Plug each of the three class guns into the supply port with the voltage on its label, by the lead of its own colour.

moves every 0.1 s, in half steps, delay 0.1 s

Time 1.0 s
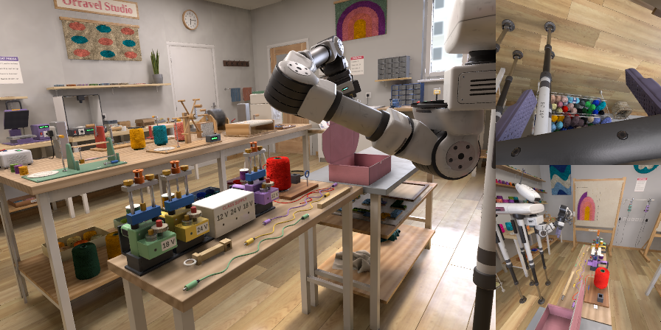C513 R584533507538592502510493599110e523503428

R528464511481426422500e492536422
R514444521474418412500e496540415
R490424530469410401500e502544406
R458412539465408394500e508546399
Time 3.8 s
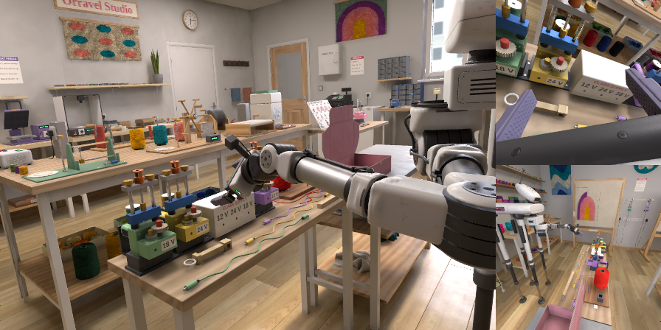C513 R483562460445539574545440566110e569548344

R505520516492482479460
R507528523490478473500
R507530530488476473460
R506530532488474473460
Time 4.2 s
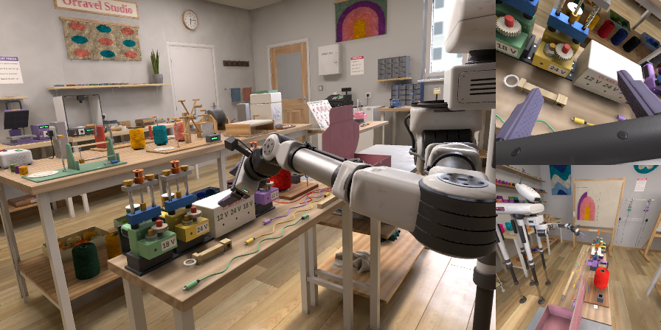C513 R484567465443555561523440576077e559545349

R508530532488474473460
R510530533490476473461e436466546
R512528533490476473500
R513528532488474473500
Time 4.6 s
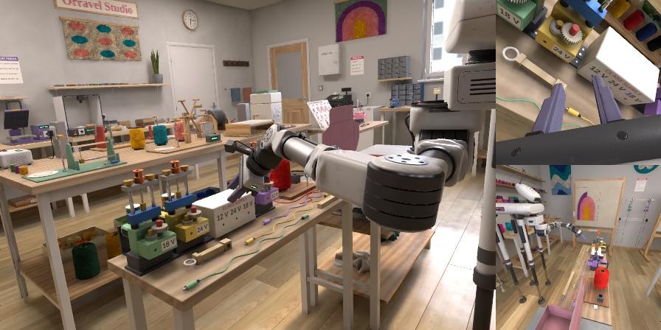C513 R486572471444568548501443582027e549540356

R513528532488474473500
R513530532488476471500
R511530531490476472500e448476563
R513530532490476473500e451478566
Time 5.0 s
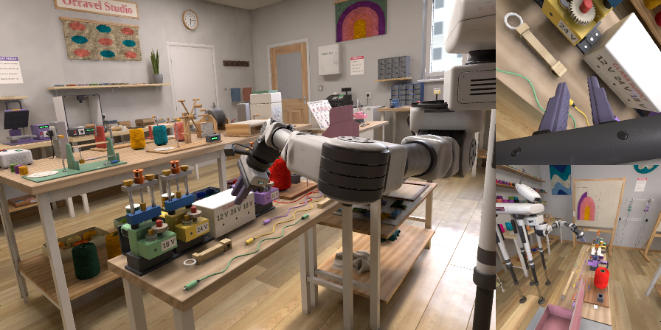C513 R488578477452582532476453585024e537534368

R513530532488476473500e453480571
R513532530488476473500
R512534527488476473500
R515536526490476473500
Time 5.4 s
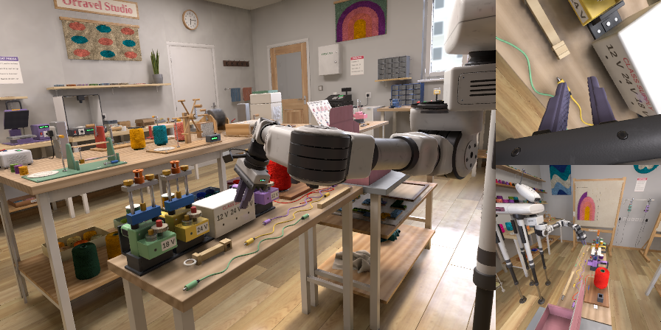C513 R491585483464592517453467582024e527531382

R514538521490476473500
R511540516488474473500
R509538511488474473500
R509536505490476473500
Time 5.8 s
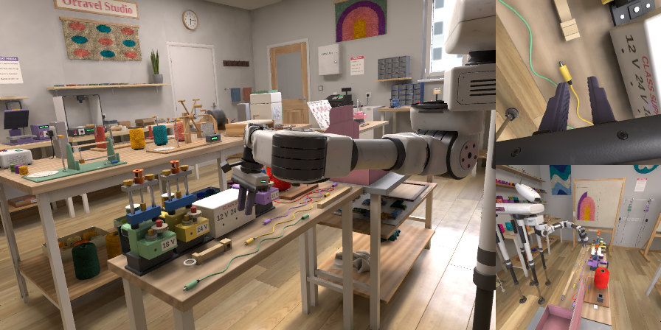C513 R494592487481598504434484574024e521533394

R506526500491480476500e489512528
R504516499494484481500e492502525
R504508501495490490500e496500513
hold
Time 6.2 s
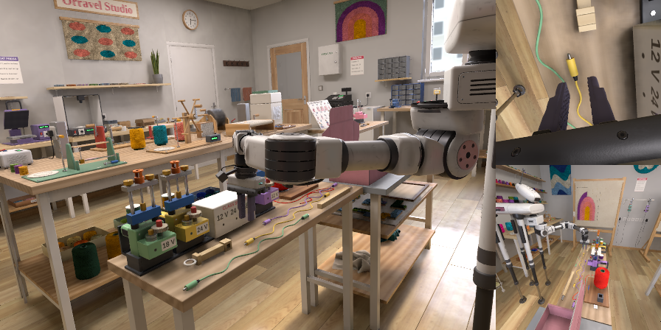C513 R495597488496600496423500564024e518535401

R500498500
hold
hold
hold
R503512497
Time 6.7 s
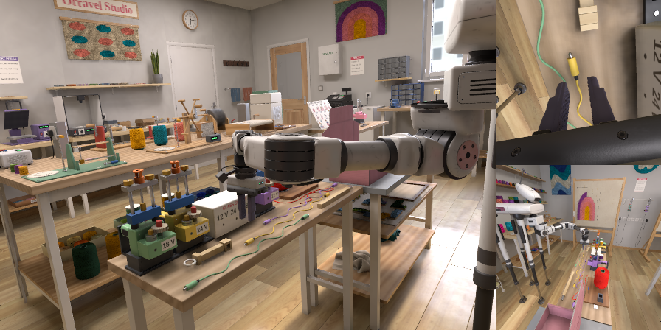C513 R495597488497600495423500564024e518535402

R506526496
R506540494
R506546494
R504550495
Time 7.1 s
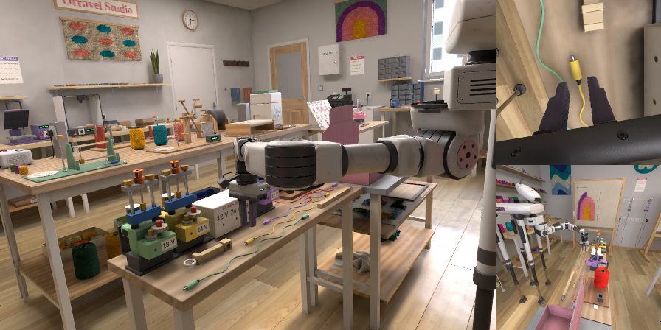C513 R496603487497600495423500564024e518538401

R501550496e499522497
R499544497e501516498
R498536499e498512499
R498526499
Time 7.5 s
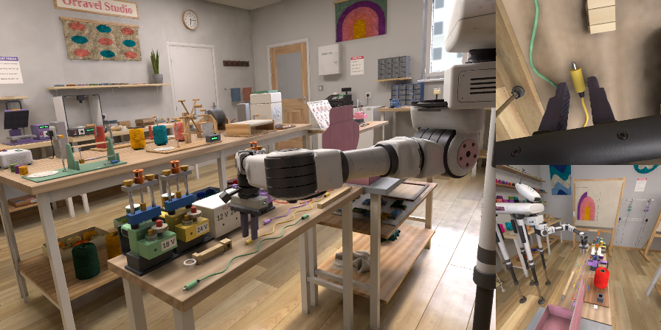C513 R496613486497600495423500564024e518542400

R500514500
hold
hold
hold
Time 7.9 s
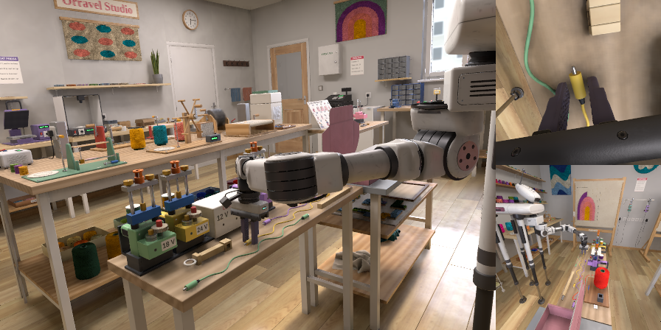C513 R496615486496600495423500564024e518544401

R500500500500500500476
hold
hold
hold
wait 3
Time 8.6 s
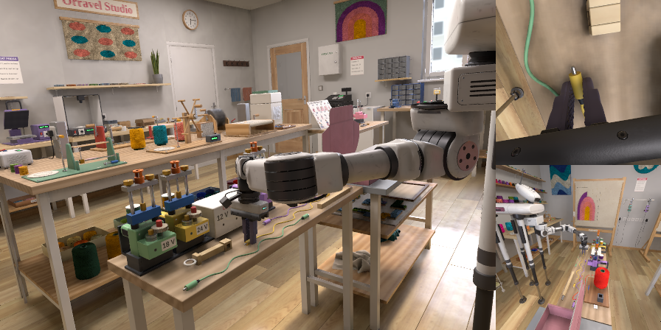C513 R496615486496600495423500564012e518544400

hold
R500494500500502500500
R501488498500508500500
R503478491500518500500
R506472483500530500500
R499468477500536500500
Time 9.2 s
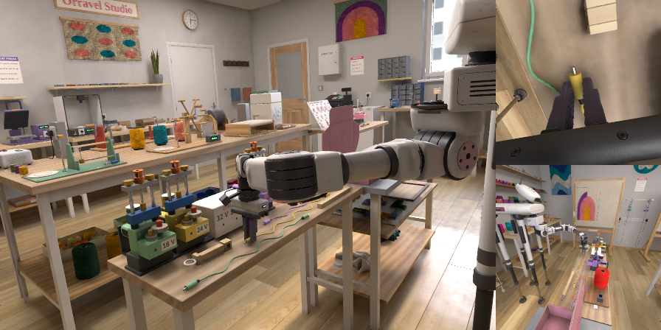C513 R497613485496600496427500569012e518543399

R491470476500538500500
R482474473500538500500e509480478
R477478474500538500500
R471480474500538500500
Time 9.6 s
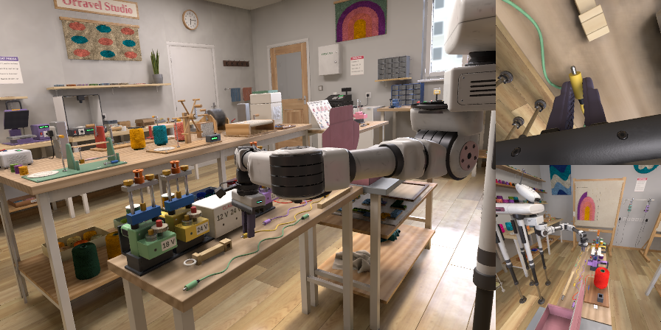C513 R495607480495600497448500585012e520540394

R470484475500538500500
R468486475498536499500
R468486477497536501500
R465488478499538502500e506490487
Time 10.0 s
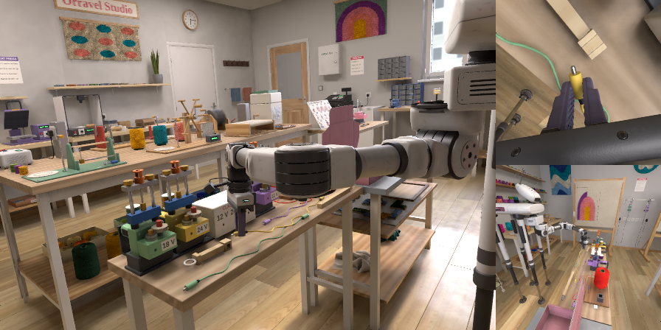C513 R489604475495600498472500596012e522538390

R463490477500538500500
R463492477500538500500
R463492479500538500500
R462492481499538502500
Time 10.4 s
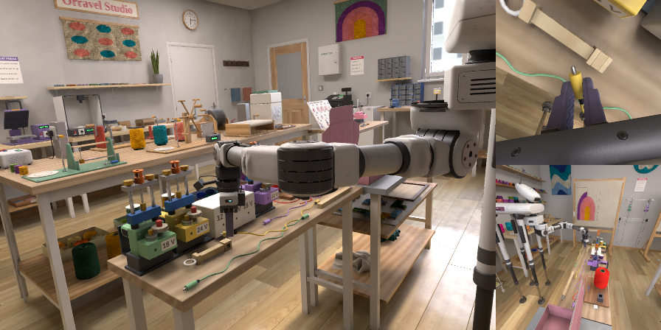C513 R481601471495600500499500600012e523537388

R462494481499538502500
R462494481500538500500
R462494481500538500500e499494502
R461496483499538502500
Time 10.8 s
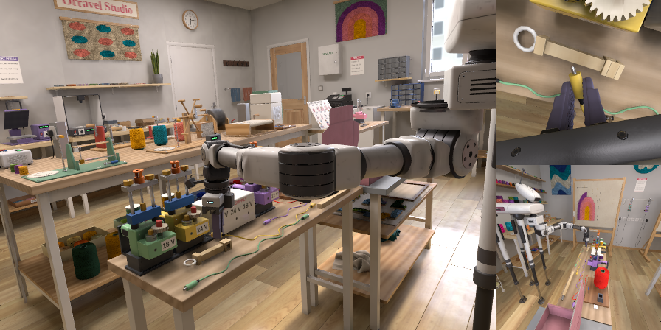C513 R474600467495600502526500597012e523538388

R461496485499538502500
R464498488500538500500
R470500490498536499500
R478500495497532501500
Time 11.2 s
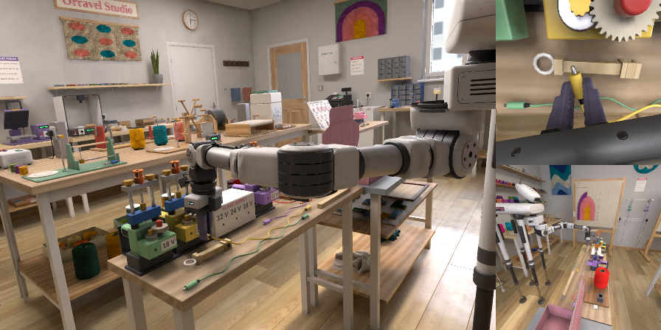C513 R466599464495600503551500586012e523538389

R486500498499526502500
R494500500
R498502499500506500500
hold
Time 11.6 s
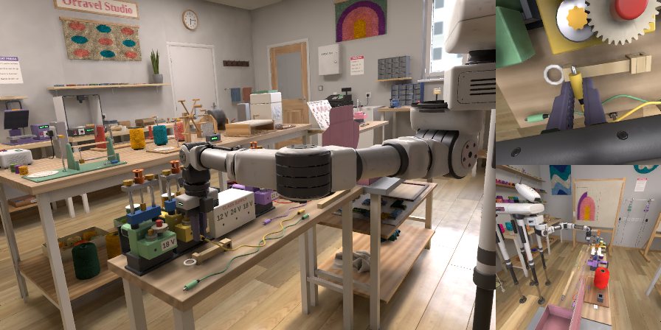C513 R462599463495600503566500575012e522539390

R500500500
R499500502
R498500512
R497502522
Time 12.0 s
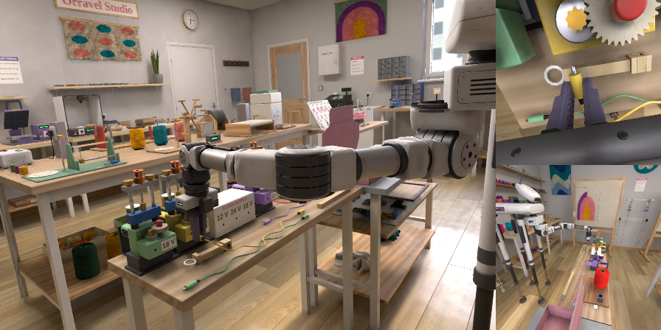C513 R462599463496600503566501575012e522539390

R494502523
R491500514
R491500510e496492511
R489500509
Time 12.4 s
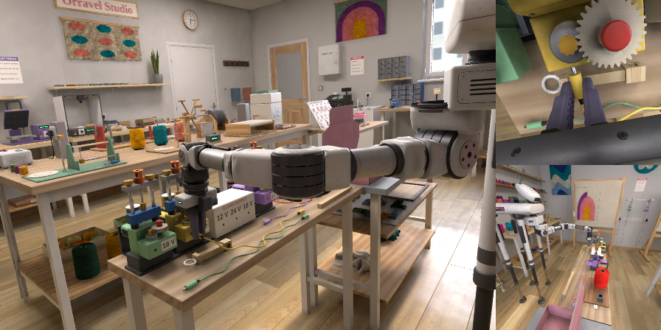C513 R461600467496600503566500575012e521540394

R489500509
R489498509
R488498511
R487500513
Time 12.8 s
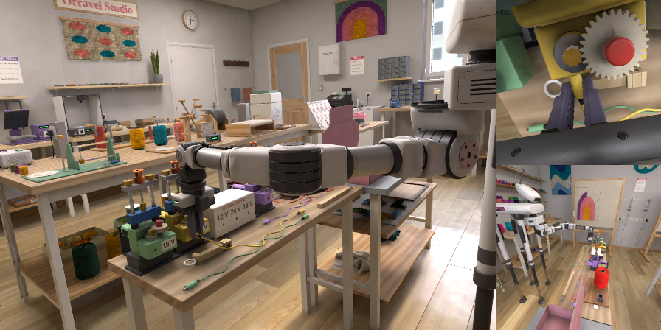C513 R459600468496600503566500575012e520539397

hold
hold
R494500506
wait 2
R499500502
R503500499
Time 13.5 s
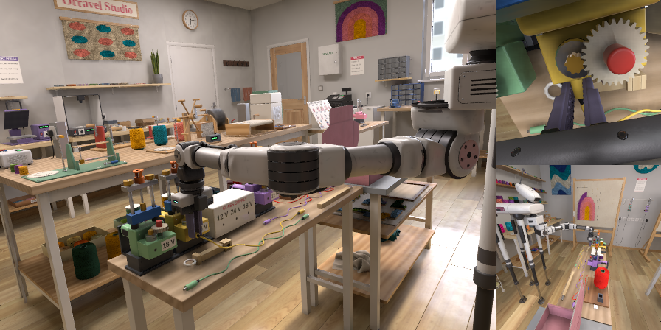C513 R458600469497600502566500575012e519539398

hold
R503498499
hold
hold
R503498499501500498512
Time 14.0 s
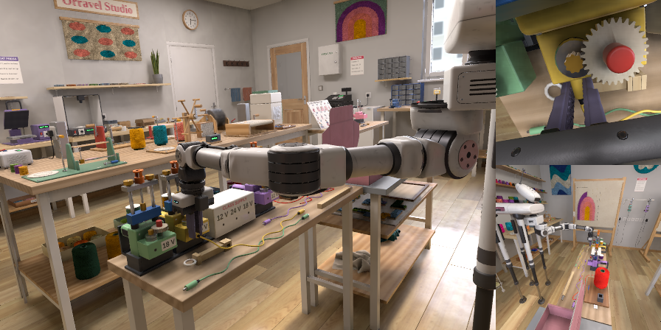C513 R459600469496600503566501575012e519539397

hold
R503498499500500500500
hold
hold
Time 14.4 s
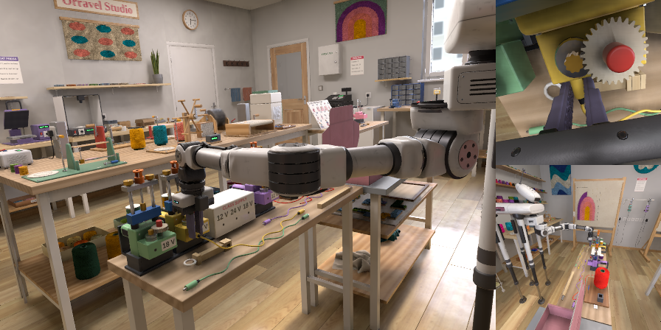C513 R459600469496600503566500575022e519539397

hold
R500496500500494500500
R500486500502486501500
R510478508504476499500
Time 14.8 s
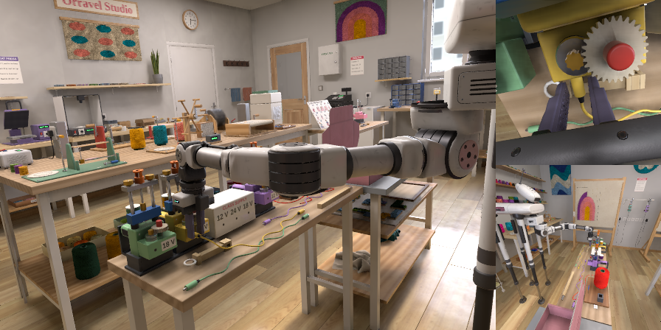C513 R459599469496600503564500577024e519539397

R530478518506466500500
R548484533506462500500e506484487
R558492542506462500500
R560500547504462499500
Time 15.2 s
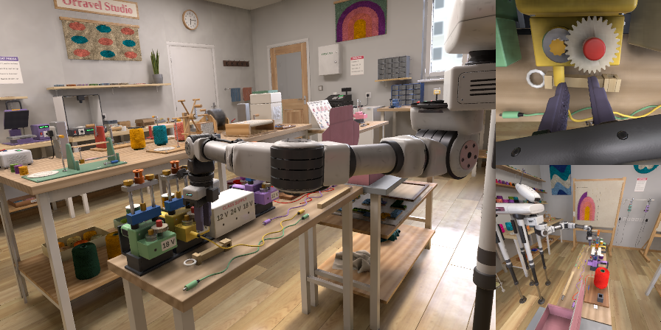C513 R466595473494600506544497590024e520537395

R560504549504460499500
R557506550506460500500
R557506552506460500500e496496511
R557506552506462500500
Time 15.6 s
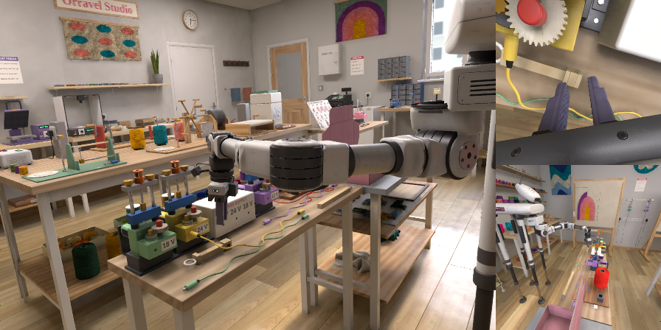C513 R478596483492599508518494598024e520537395

R557508552506462500500
R557508552506460500500
R557508552507460498500e490500530
R554510554507462498500e489500532
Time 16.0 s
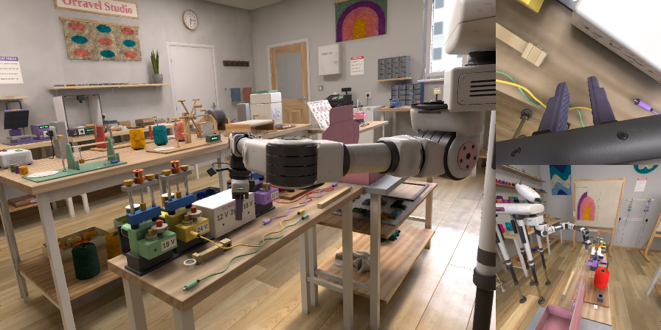C513 R490597494489599509490490599024e519537400

R554510554506462500500e489498539
R554512554504460499500
R553510555504460499500
R551510555506460500500
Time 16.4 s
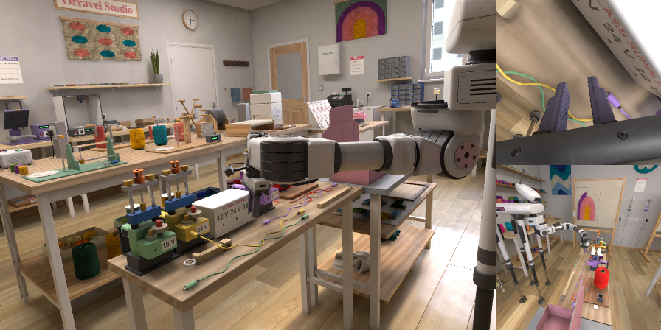C513 R501600505487599509463487592024e517537408

R551512557506462500500e491502552
R545514555506462500500
R536512552506460500500
R524512542506464500500
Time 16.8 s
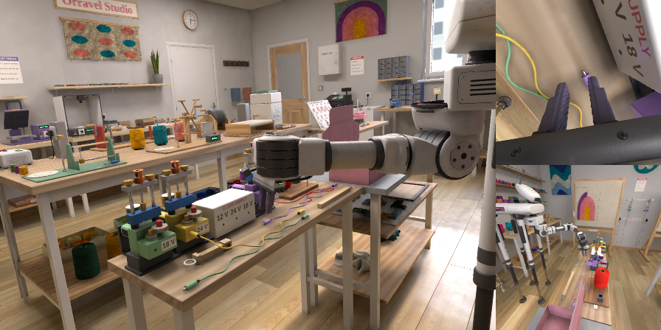C513 R511602516484598509440483578024e515538419

R512510529504470499500
R503506516503480499500
R500502506502490501500
hold
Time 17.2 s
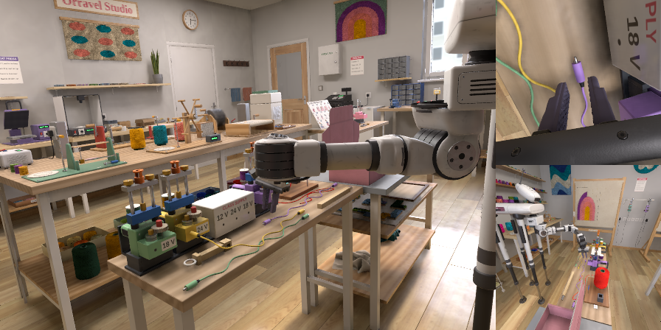C513 R513604521483598508426482564024e514540426

R500500500500500500500
hold
hold
R499508502
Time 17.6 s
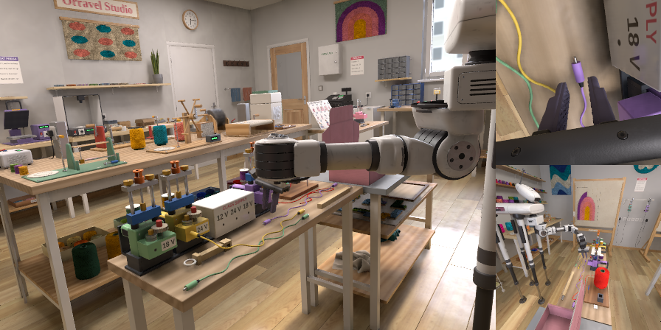C513 R513604521482598508426481564024e514540426

R499518504
R496530505e500508506
R496536505
R495536503
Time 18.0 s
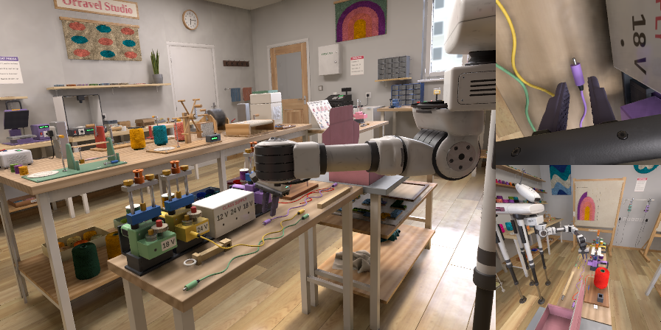C513 R513608522482598508426481564024e514541427

R495532503
R495526503
R497518501
R503510497494500494500
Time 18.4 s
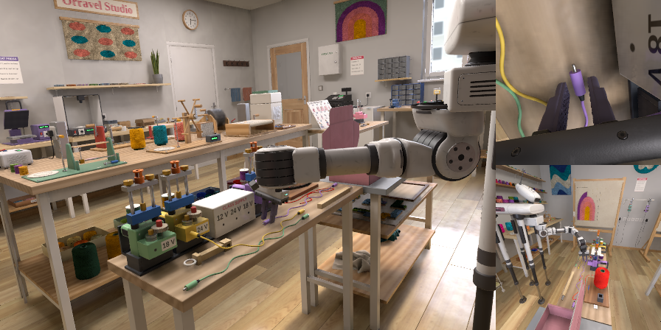C513 R512614523482598508426481564024e514545428

R506504494489500488500
R506502494490500486500
R506502496491500489500
hold
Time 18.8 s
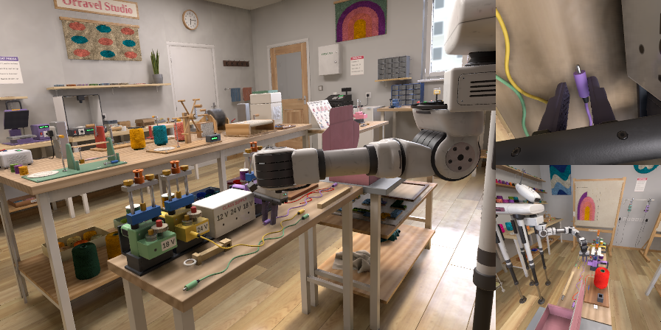C513 R513615522490599502425491565024e514546430

hold
hold
R501500498500500500476
hold
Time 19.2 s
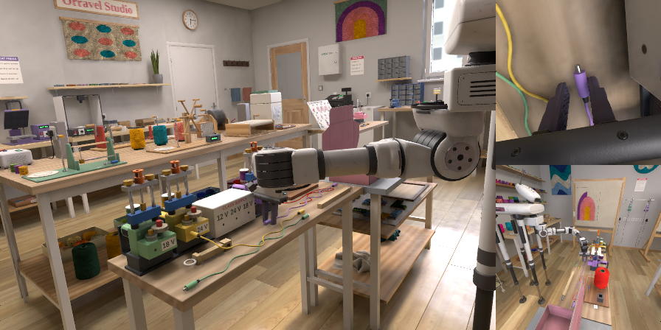C513 R513615522491600500424493565024e514546431

R500500500
hold
hold
hold
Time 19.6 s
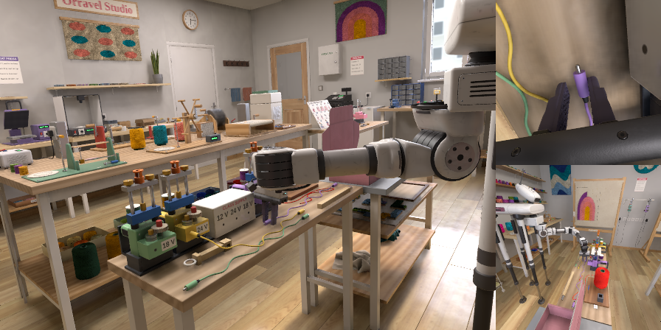C513 R513615521491600500424493565024e514546431

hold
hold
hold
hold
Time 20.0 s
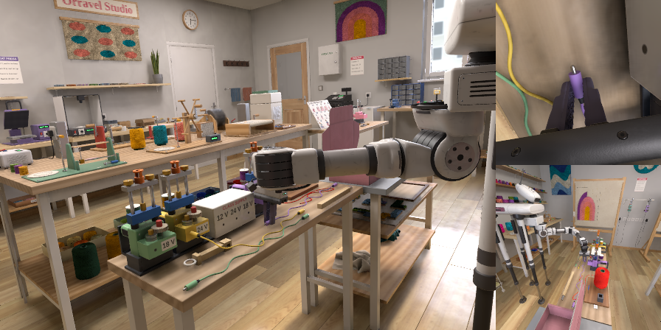C513 R513615521491600500424493565013e514546431

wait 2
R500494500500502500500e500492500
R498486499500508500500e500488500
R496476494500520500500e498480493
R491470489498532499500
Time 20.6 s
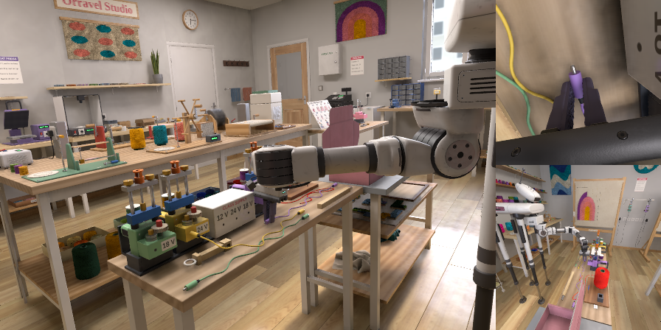C513 R513613521491600501427493568012e514545431

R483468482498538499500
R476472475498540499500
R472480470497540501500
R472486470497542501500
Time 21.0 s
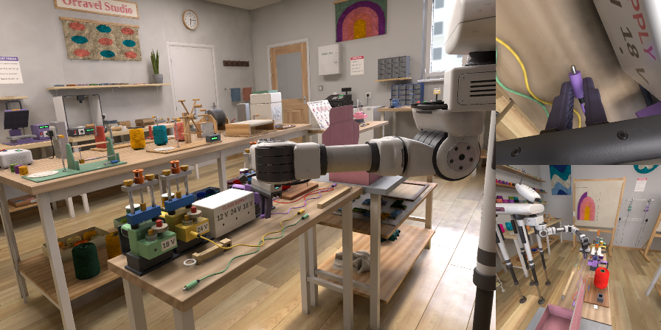C513 R509608517492600502448494585013e514542426

R470490469497542501500e502490469
R471492467496540499500e502490467
R469494467496540499500e503490472
R469498467497540501500
